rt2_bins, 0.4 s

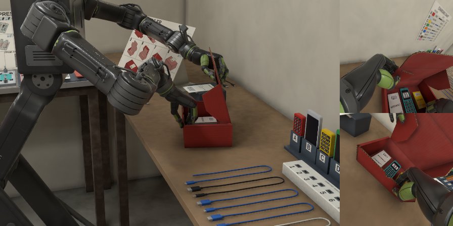R 426 -50 853, 0 1 -100, 98 21 1, 0, tips 16 43 122, 19 55 124, 5 53 124, -12 50 121, -28 53 109. L 546 86 970, 13 -81 -58, -99 -8 -11, 0, tips 15 -41 121, 23 -54 124, 4 -58 124, -12 -61 122, -28 -54 110. Base. Camera 356 -1595 1471, 2 94 -35, 100 -2 -1

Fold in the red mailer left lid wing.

0 128 128 128 128 128 128 255 128 128 128 128 128 128 128 128 128 128 128 128 128 128 128 120 128 129 128 128 128 246 126 141 133 129 118 132 128 120 131 128 125 129 128 126 128 128 128 128
